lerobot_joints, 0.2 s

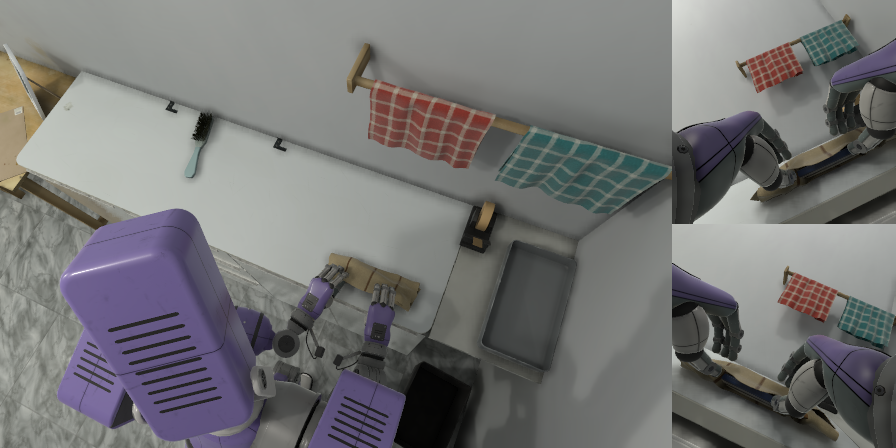R joints -14 12 -14 108 27 18 -15, 368 -112 837, 76 23 -61, 62 -1 78, 22, tips 15 28 124, 21 66 125, 4 64 125, -13 66 121. L joints 32 29 -85 102 -79 -70 115, 370 -11 837, 76 -25 -60, -62 1 -78, 17, tips 15 -31 125, 21 -61 126, 4 -64 125, -13 -64 122. Torso joints 484. Base. Camera 144 -190 1965, 30 21 -93, 39 -92 -8
{"right_j1.pos": -13.9, "right_j2.pos": 11.8, "right_j3.pos": -14.0, "right_j4.pos": 108.0, "right_j5.pos": 27.5, "right_j6.pos": 17.5, "right_j7.pos": -15.5, "right_grip.pos": 22, "right_thumb_x.pos": 15.4, "right_thumb_y.pos": 28.0, "right_thumb_z.pos": 124.3, "right_index_x.pos": 20.6, "right_index_y.pos": 65.7, "right_index_z.pos": 125.2, "right_middle_x.pos": 4.3, "right_middle_y.pos": 63.5, "right_middle_z.pos": 125.3, "right_ring_x.pos": -12.8, "right_ring_y.pos": 66.2, "right_ring_z.pos": 121.2, "left_j1.pos": 31.9, "left_j2.pos": 28.9, "left_j3.pos": -85.1, "left_j4.pos": 101.7, "left_j5.pos": -79.3, "left_j6.pos": -70.2, "left_j7.pos": 115.0, "left_grip.pos": 18, "left_thumb_x.pos": 15.1, "left_thumb_y.pos": -30.7, "left_thumb_z.pos": 124.6, "left_index_x.pos": 20.9, "left_index_y.pos": -61.3, "left_index_z.pos": 125.7, "left_middle_x.pos": 4.2, "left_middle_y.pos": -63.9, "left_middle_z.pos": 125.3, "left_ring_x.pos": -12.5, "left_ring_y.pos": -64.1, "left_ring_z.pos": 121.7, "t1.pos": 484.3, "forward.pos": 0.0, "left.pos": 0.0, "turn_left.pos": 0.0}

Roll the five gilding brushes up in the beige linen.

{"right_j1.pos": -14.0, "right_j2.pos": 12.2, "right_j3.pos": -14.3, "right_j4.pos": 107.4, "right_j5.pos": 27.3, "right_j6.pos": 18.6, "right_j7.pos": -15.2, "right_grip.pos": 14, "right_thumb_x.pos": 15.4, "right_thumb_y.pos": 32.0, "right_thumb_z.pos": 124.3, "right_index_x.pos": 20.6, "right_index_y.pos": 60.7, "right_index_z.pos": 125.2, "right_middle_x.pos": 4.3, "right_middle_y.pos": 58.5, "right_middle_z.pos": 125.3, "right_ring_x.pos": -12.7, "right_ring_y.pos": 62.2, "right_ring_z.pos": 121.2, "left_j1.pos": 31.7, "left_j2.pos": 28.7, "left_j3.pos": -85.3, "left_j4.pos": 101.1, "left_j5.pos": -80.0, "left_j6.pos": -70.4, "left_j7.pos": 115.6, "left_grip.pos": 8, "left_thumb_x.pos": 15.1, "left_thumb_y.pos": -35.7, "left_thumb_z.pos": 124.6, "left_index_x.pos": 20.9, "left_index_y.pos": -55.3, "left_index_z.pos": 125.7, "left_middle_x.pos": 4.2, "left_middle_y.pos": -58.9, "left_middle_z.pos": 125.3, "left_ring_x.pos": -12.6, "left_ring_y.pos": -59.1, "left_ring_z.pos": 121.7, "t1.pos": 484.4, "forward.pos": 0.0, "left.pos": 0.0, "turn_left.pos": 0.0}
